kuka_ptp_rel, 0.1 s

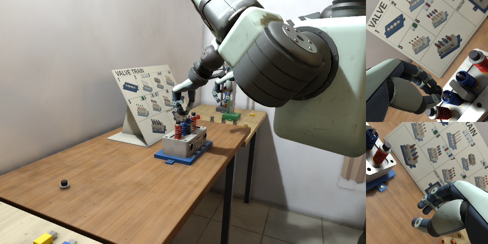R joints 134 49 42 112 35 -3 -58, 520 -208 155, 0 0 -100, 87 50 0, 15, tips 12 26 105, 20 53 105, 6 53 105, -9 34 55. L joints 130 -3 58 107 68 3 32, 487 23 148, 1 1 -100, -95 -30 -2, 10, tips 13 -29 104, 20 -51 105, 5 -50 105, -8 -35 51. Torso joints 715. Base. Camera -137 584 350, 72 -64 -27, -66 -75 3

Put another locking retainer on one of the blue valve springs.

R: GRIP(15.2)
L: PTP_REL {A1 -0.34, A2 -0.20, A3 -0.20, A4 -0.01, A5 -0.11, A6 0.34, A7 0.23}
L: GRIP(5.8)
